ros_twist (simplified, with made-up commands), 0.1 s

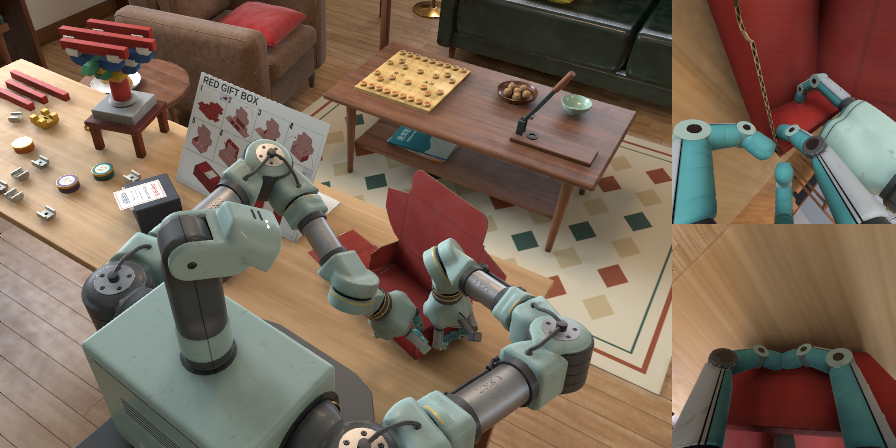R 541 -92 751, 12 -7 -99, -56 82 -12, 4, tips 0 -7 131, 6 1 132, -15 10 134. L 476 -54 807, 53 -30 -79, 85 18 50, 10, tips 0 -2 147, 17 -9 109, -16 -9 109. Base. Camera -249 -412 1806, 59 46 -67, 62 -79 0

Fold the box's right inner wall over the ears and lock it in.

right_twist: {linear: {x: 0.000, y: 0.000, z: 0.000}, angular: {x: 0.00, y: 0.00, z: 0.00}}
right_gripper: {position: 0.007}
right_thumb: {thumb_x: 0.000, thumb_y: 0.000, thumb_z: 0.000}
right_index: {index_x: 0.000, index_y: 0.000, index_z: 0.000}
right_middle: {middle_x: 0.000, middle_y: 0.000, middle_z: 0.000}
left_twist: {linear: {x: -0.004, y: 0.010, z: 0.020}, angular: {x: 0.00, y: 0.00, z: 0.35}}
left_gripper: {position: 0.011}
left_thumb: {thumb_x: 0.000, thumb_y: 0.000, thumb_z: 0.000}
left_index: {index_x: 0.000, index_y: 0.000, index_z: 0.000}
left_middle: {middle_x: 0.000, middle_y: 0.000, middle_z: 0.000}
cmd_vel: {linear: {x: 0.000, y: 0.000}, angular: {z: 0.00}}
